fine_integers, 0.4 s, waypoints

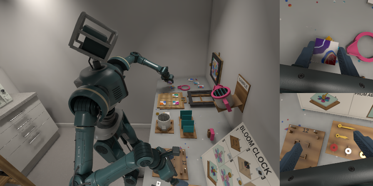R 432 -342 162, 53 24 -82, 42 -91 0, 110. L 405 584 80, 22 54 -82, 93 -38 0, 49. Base. Camera 429 -665 751, -23 82 -52, 97 17 -16
43156,-34204,16162,-28092,-6144,-8955,11000,40455,58416,8007,-22495,-15087,-7180,4915,0,0,0

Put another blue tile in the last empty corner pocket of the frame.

43157,-34207,16161,-28090,-6144,-8957,11000,35047,44919,7413,-19321,-18224,-6117,4627,-3,4,0
